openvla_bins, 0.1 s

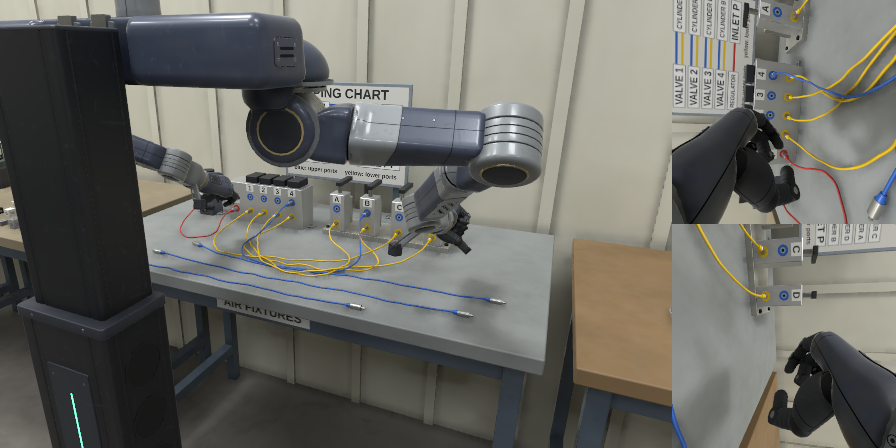R 295 45 1120, 74 55 39, -9 -50 86, 13, tips 17 27 107, 17 67 108, 6 44 74, -10 40 66, -21 39 59. L -332 -46 1384, -25 54 81, -87 25 -43, 12, tips 17 -28 107, 17 -67 108, 6 -43 74, -10 -40 66, -21 -39 60. Base. Camera 1366, 0 -94 -33

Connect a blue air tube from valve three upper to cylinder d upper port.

136 136 119 124 139 137 33 128 128 128 128 128 128 128 128 128 128 128 128 128 128 128 120 133 126 125 119 126 33 128 128 128 128 128 128 128 128 128 128 128 128 128 128 128 128 128 128
